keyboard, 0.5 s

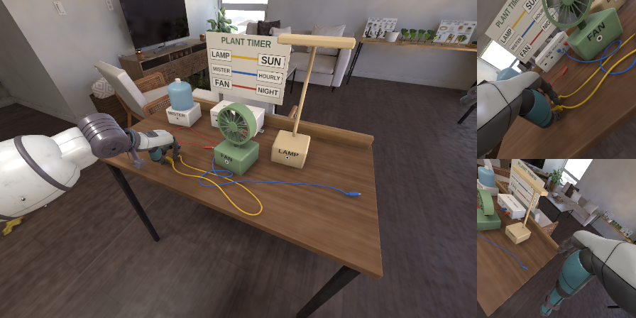R 421 139 256, 0 100 0, 7 0 100, 119, tips 21 -14 152, 30 130 154, 6 130 155. L -262 457 516, -9 97 24, -53 16 -83, 0, tips 21 -53 151, 30 -90 155, 9 -54 93. Base. Camera 478, 0 66 75, 100 0 0

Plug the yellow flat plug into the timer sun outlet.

L> f1 thumb 2 0 0
